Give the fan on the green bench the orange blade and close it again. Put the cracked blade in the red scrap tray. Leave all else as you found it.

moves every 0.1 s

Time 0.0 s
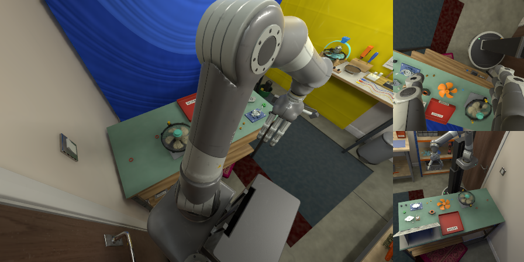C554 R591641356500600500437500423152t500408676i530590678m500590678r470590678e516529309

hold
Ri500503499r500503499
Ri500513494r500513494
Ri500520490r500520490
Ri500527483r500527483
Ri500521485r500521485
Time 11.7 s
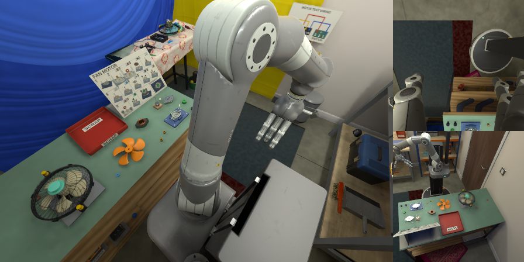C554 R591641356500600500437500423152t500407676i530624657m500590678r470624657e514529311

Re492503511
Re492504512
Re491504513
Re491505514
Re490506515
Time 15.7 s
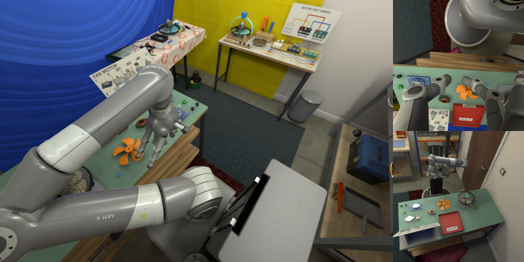C554 R468630333495600505442501419022t500473675i530624658m500518676r470624658e415585252

R449498488500499502500i500501499r500501499
R449497487500499502500i500504496r500504496
R449498488
R449498488500499502500
R449498488i500503497m500501500r500503497
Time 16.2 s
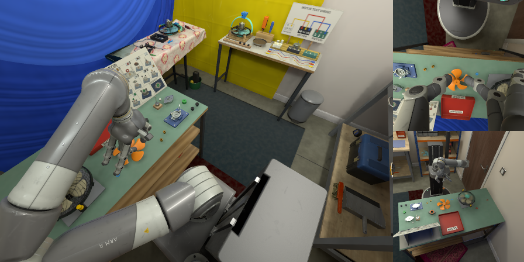C554 R440628325493600506443501418027t500473676i530622660m500524678r470622660e418598234

R450498487500499502500
R449498488500499502500
R449498488i500503497r500503497
R449498488500499502500
R449498488
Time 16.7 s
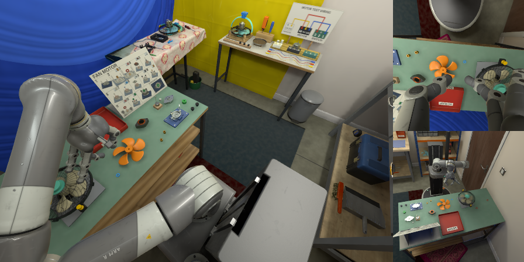C554 R412627318491599507444501417028t500473676i530620661m500524678r470620661e421607227

R449499488500499501500i500503497r500503497
R449499488500499501500
R450499486500499502500i500503497r500503497
R452501482500499502500i500503497r500503497
R457504476500499502500i500503497r500506495
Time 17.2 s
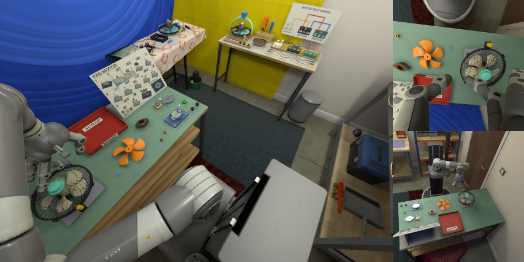C554 R385626310490599507446501416028t500473676i530618663m500524678r470618663e420612227

R469508468i500503497
R483510465r500505496
R495509472r500503497
R501507483
R502503493
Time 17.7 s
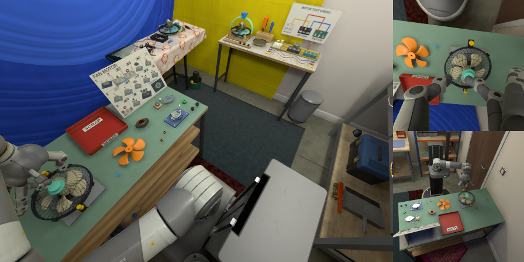C554 R376630294488599508446500416028t500473676i530616665m500524678r470624658e425619220

hold
hold
hold
hold
R496495502
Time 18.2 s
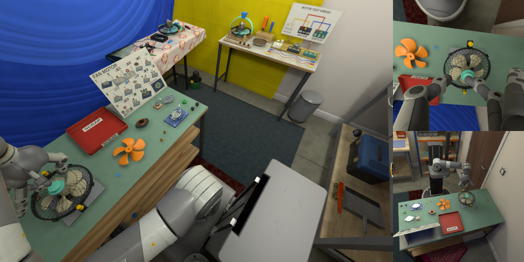C554 R377630294488599507446500416028t500473676i530616665m500524678r470625657e425619220

R490490504
R477495508500500499500
R466504512499500499500
R459511515498500499500
R461513516498499499500
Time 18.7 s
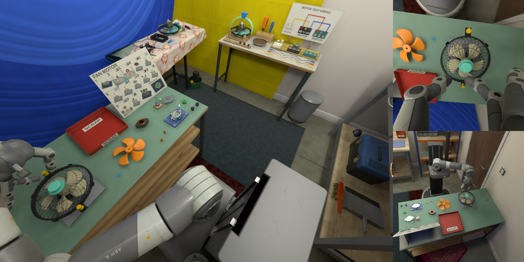C554 R362630299491599506446500416028t500473676i530616665m500524678r470625657e419616229

R477508511
R493503504
hold
hold
hold
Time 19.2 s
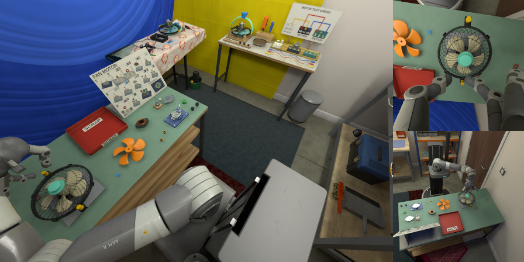C554 R356632301491599505447499415028t500473676i530616665m500524678r470625657e416617234

hold
hold
hold
R502500502500498499500
R504500504500497499500
R506501506499496498500
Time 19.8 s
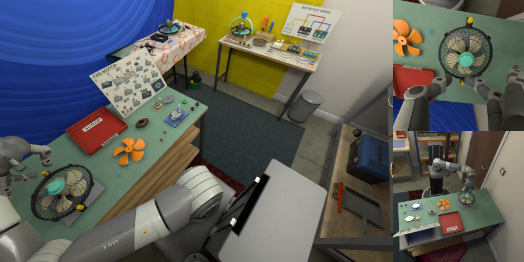C554 R357632302491600505449499414028t500473676i530616665m500524678r470625657e416617234

R507501508499494497500
R509501510498492497500
R511501511498490496500
R513502511498488496500
R514502512497487496500
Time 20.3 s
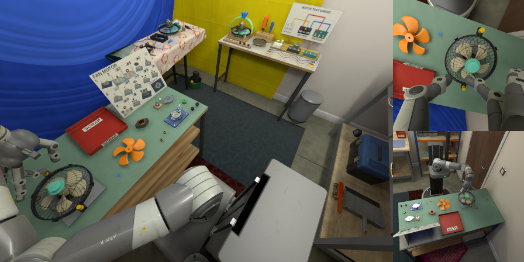C554 R363633307497600500464499407028t500473676i530616665m500524678r470625657e415610236

R516503512496485495500
R517504513496483495500
R518504512495481495500
R518504511495479495500
R519505511494476495500i500506495
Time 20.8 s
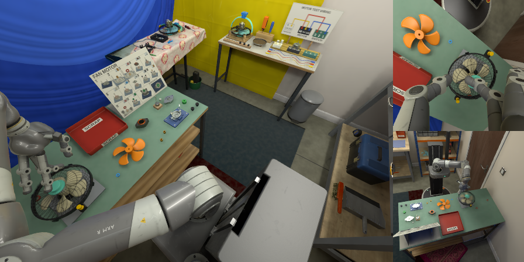C554 R372635313508599492498492400028t500473676i530616665m500524678r470625657e416597239

R518506509493474495500
R518505508492473496500
R518505506492471497500i500505496
R517505505491469498500i500505496
R515505504490467499500i500505496
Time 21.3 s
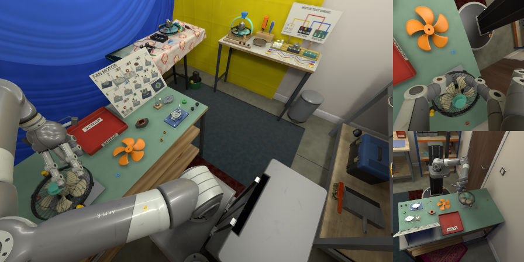C554 R383639317521597484549476416028t500473676i530621661m500524678r470625657e420581245

R513505502490466500500i500504496
R512504501490464501500e513470511
R509503499490463502500i500503497e515469512
R506502499490462503500e515470512
R504501498490461504500e516472512
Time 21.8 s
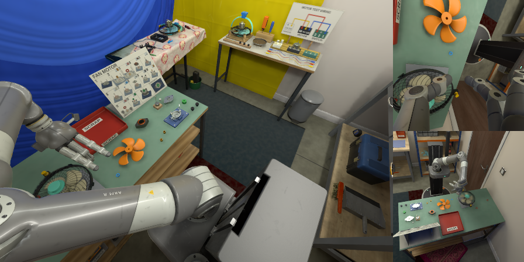C554 R388641318530594483590466474028t500473676i530622660m500524678r470625657e427565251

R501500496490461505500i500504496e518473512
R499498495490461505500e519474512
R496496494491460506500e520474512
R493495493492460507500i500503497e521475511
R491494492493461508500e522477511
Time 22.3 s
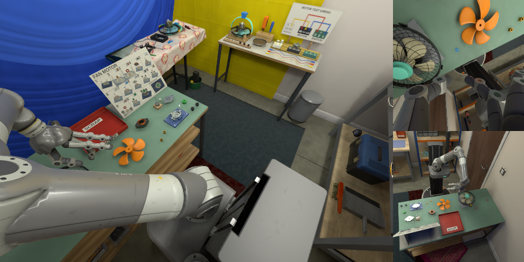C554 R387640315531595490583478551028t500473676i530622660m500524678r470625657e437550258

R488492491494462509500i500503497e522479511
R487489490495463509500e523480510
R486487489496464509500e522481510
R485486489497466509500i500503497e522482510
R484485488498467509500e522484510
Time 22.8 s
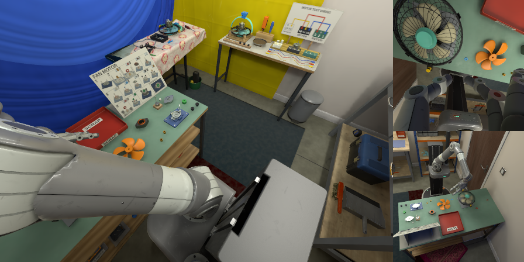C554 R379634309519598499531495595028t500473676i530621661m500524678r470625657e449540264

R484484487499469509500e521486510
R485483488500471508500i500503497e520487509
R486483488500473508500e519489508
R487483488501476508500i500503497e518490507
R488483488501479507500i500503497e517491506
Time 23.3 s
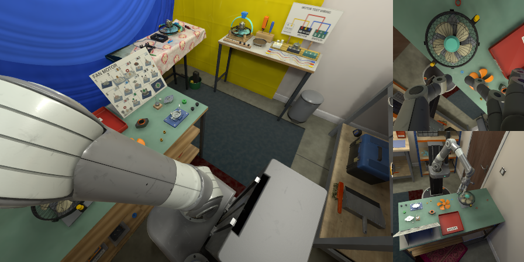C554 R371625303502600505477496597028t500473676i530618662m500524678r470625657e460533269

R489484490502481506500i500503497e515493505
R491486492502483506500i500503497
R493488492501486505500
R495490493501489504500i500505496
R495492495501492503500
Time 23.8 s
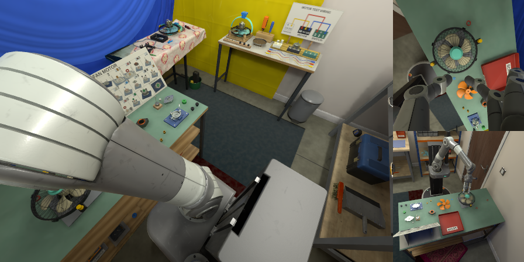C554 R365618298490599507450489586028t500473676i530616664m500524678r470625657e467530271

R497495497501495502500i500506495
R499497498i500505496
Ri500504496
hold
hold
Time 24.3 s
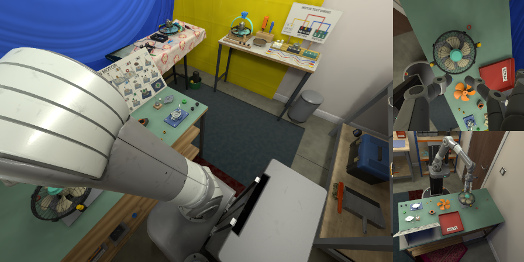C554 R365616297488599508446487583028t500473676i530623658m500524678r470625657e468529271

hold
R500501501500499500500
R500502501
R501503500500497499500
R502504500501496498500e499500504
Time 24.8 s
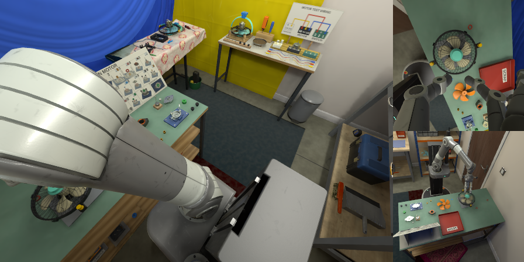C554 R365617297489599507443488581028t500473676i530624657m500524678r470625657e467530271

R502506500501495498500e498500506
R502507501501494498500e498500505
R502508501501492498500e497501504
R502509500501491498500e497501505
R503510500501490497500e497501506
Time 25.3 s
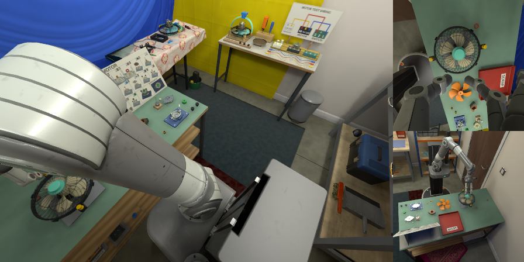C554 R366622297492599508432489572028t500473676i530624657m500524678r470625657e466530274

R504510501501489497500e496501506
R503511500501488497500e496501507
R503511500501487496500e496501508
R504512500500486496500e496501509
R504512500500485496500e497501509
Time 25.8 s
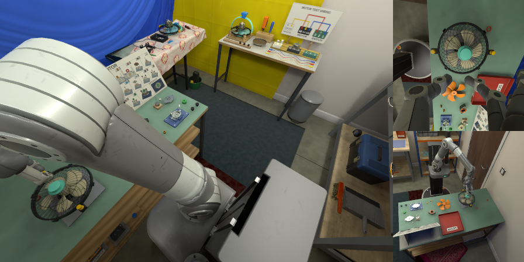C554 R368628297497600508415493552028t500473676i530624657m500524678r470625657e464530278

R505511500501485497500e497501510
R505511499500484497500e498501510
R504510499500483497500e498501511
R504510499500483497500e498501512
R504509499500482497500e499501512
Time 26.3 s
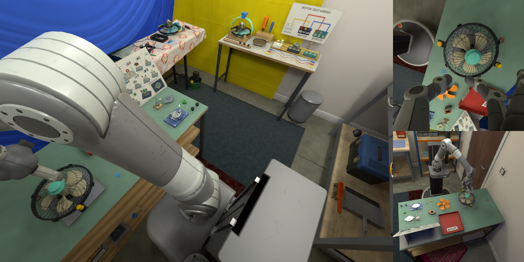C554 R370634296500600508403498523028t500473676i530624657m500524678r470625657e463531284

R504507498499482497500e500501512
R503506498499482498500e501501512
R503505498500481499500e502501513
R503504498500481499500e502501513
R503503498499481499500e502500513
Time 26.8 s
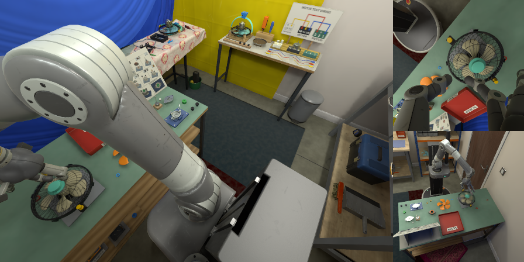C554 R372637295501600508401502486028t500473676i530624657m500524678r470625657e463531291

R502502498499482499500e502500513
R502500498500482499500e503501512
R502499498500482500500e504501512
R502498498500483501500e505500512
R501497499500484501500
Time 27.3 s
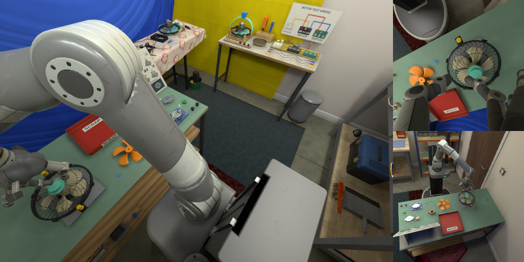C554 R373637294498600508412502453028t500473676i530624657m500524678r470625657e466532297

R501496498500484501500e505500510
R501496497500485501500e505501512
R501495499500486501500e505501511
R500495499500486501500e505500509
R500495499501487501500e505500508
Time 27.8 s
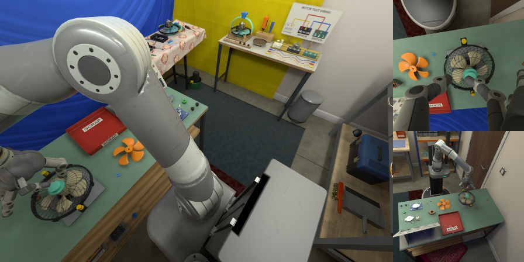C554 R373634293494600507428500430028t500473676i530624657m500524678r470625657e469532303

R500494499501489502500e506500507
R500494499501490502500e506500506
R500495500501491501500e505500505
R500496499501492501500e504500505
R500496499500493501500e504500504
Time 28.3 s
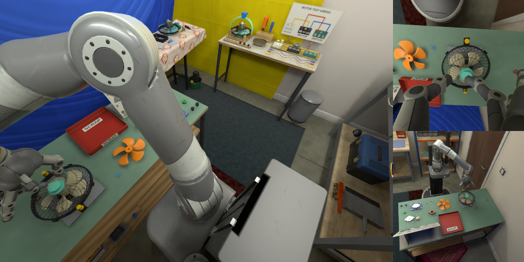C554 R373631293490599508442500418028t500473676i530624657m500524678r470625657e472531306

R500496500500495501500e503500503
R500497500501496501500e502500502
R500498500501497500500
hold
hold
hold
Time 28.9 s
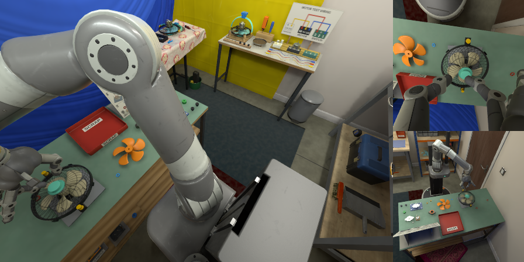C554 R373630293489599508447500415028t500473676i530624657m500524678r470625657e473531307

hold
R497499500
R492498501499499501500
R488497503
R483496505498499501500
R479496505498499501500
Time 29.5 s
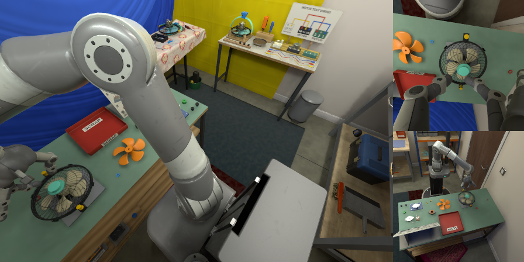C554 R367629294487599506448498415028t500473676i530624657m500524678r470625657e469533310

R475496507498499501500e481513515
R472497508498499501500e478516516
R470500511498499501500e475518515
R469503512e473520513
R469506512499500500500e472522511
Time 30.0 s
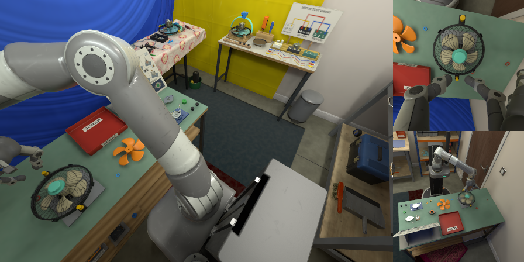C554 R352628299487599502449495414028t500473676i530624657m500524678r470625657e456543318

R470510513498500499500e471524510
R471513514499501499500e471525508
R472516514500501499500e473525506
R475518512500501499500e474525504
R479519511500502498500e477524502
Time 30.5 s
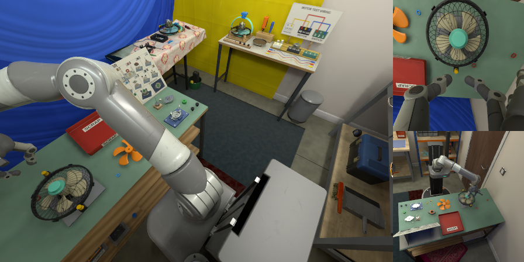C554 R336636306490600500448495415028t500473676i530624657m500524678r470625657e440557321

R482519511e479522500
R485518509501501498500e482521499
R488516507501501498500e484519499
R491513505501501499500
R494510505
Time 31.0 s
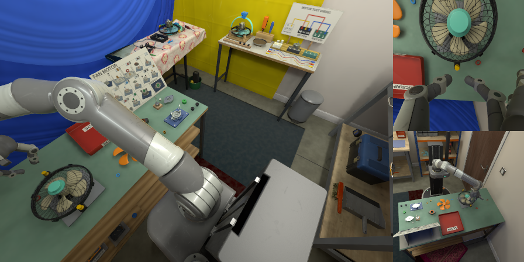C554 R329645310494600501446498416028t500473676i530624657m500524678r470625657e431568321

R497505502500500500500
hold
hold
R501500500
hold
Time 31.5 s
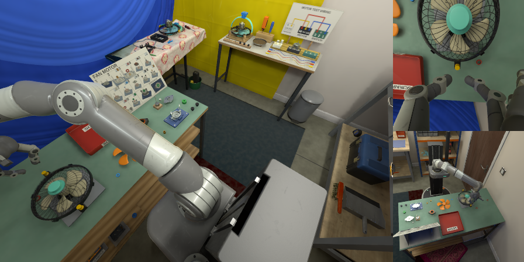C554 R328647311494600501446498416028t500473676i530624657m500524678r470625657e430569321

hold
R500503500502500502500
R501508500503500505500
R502514500505500510500
R502518500507500513500
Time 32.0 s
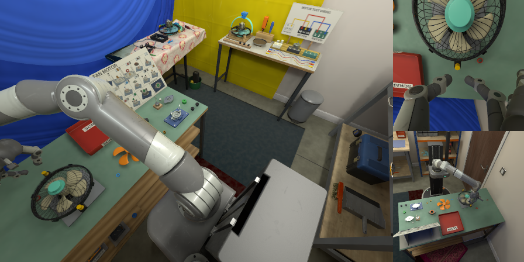C554 R328650311487599506446498416028t500473676i530624657m500524678r470625657e434566323

R503521500508500515500
R502521499508500515500e517487507
R502519500507499513500
R501516499504499509500
R501513499502499505500
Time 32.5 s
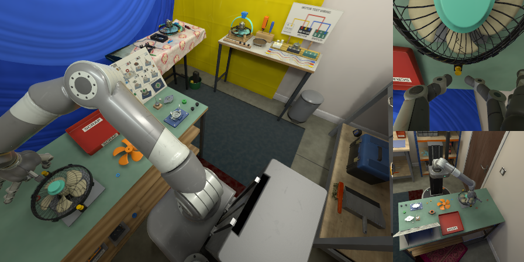C554 R328661311464592518447496416028t500473676i530624657m500524678r470625657e440560326

R501513500501500502500
R501512500501500501500
R500512500
R500507500
hold
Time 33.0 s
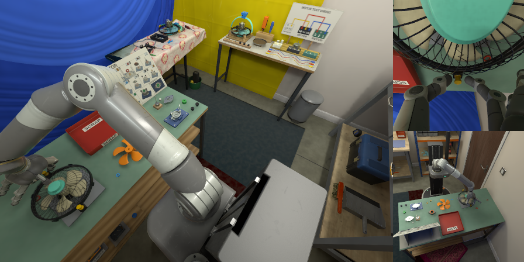C554 R328667311462590519447496415028t500473676i530624657m500524678r470625657e439561325

hold
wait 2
R500501501
R500501501499500500500
R500501500
hold
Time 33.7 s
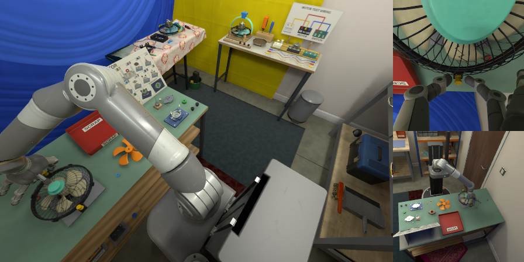C554 R328667311462591519447495415028t500473676i530624657m500524678r470625657e439561326

hold
hold
Rt500504500m500495500
Rt500505500m500494500
hold
Rt500505500m500494500
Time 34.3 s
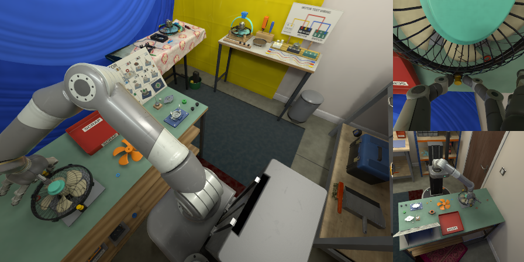C554 R328667311462591519447495415018t500478676i530624657m500519678r470625657e439561326

Rt500505500m500494500
Rm500494500
Rt500501500m500498499
Rt500507497i500497503m500489495r500497503
Rt500514494i500493506m500479489r500493506
Rt500518492i500493506m500472486r500493506
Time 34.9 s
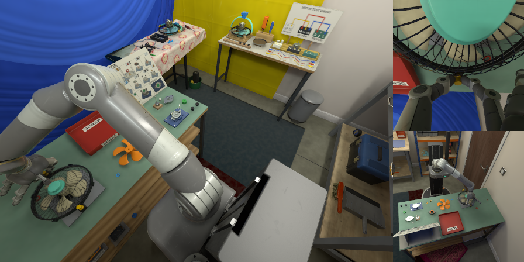C554 R328667311462591519447495415009t500481675i530622659m500514677r470622659e439562326

Ri500492506m500474487r500492506
Rt500517493i500492506m500474487r500492506
Ri500492506r500492506
Ri500492505r500492505
Ri500492505r500492505
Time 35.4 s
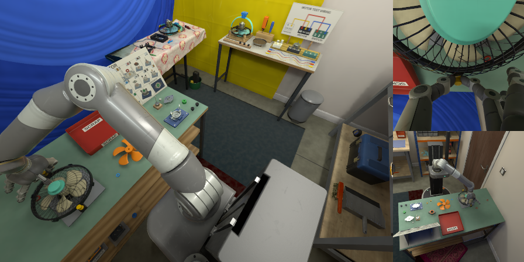C554 R328668311462591519447495415007t500482675i530610669m500513677r470610669e439562326

Ri500492505r500492505
Ri500492505r500492505
R501498500
hold
hold
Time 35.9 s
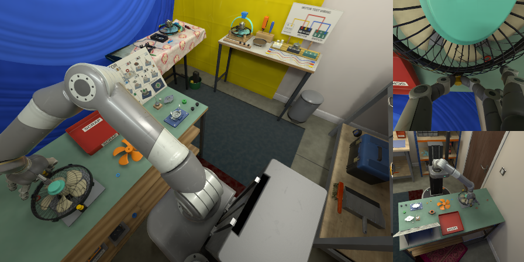C554 R329668311462591518447495415007t500482675i530600675m500513677r470600675e439562326

R501496500500508500500
R500495499500516500500
R499495498501519500500
R500494498501517501500
R500494499500503501500
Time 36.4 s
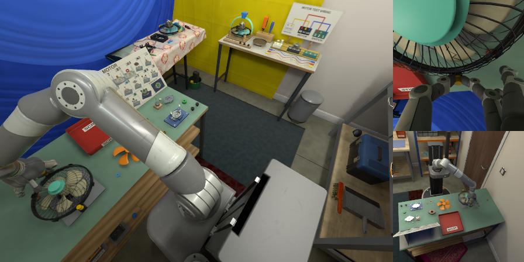C554 R329667311468591528427495431007t500482675i530599675m500513677r470599675e436561319

R501494500500488500500
R502495502500482500500e512499517
R502496501500482500500e512500518
R501496501500488501500e508499511
R501496500e504498503
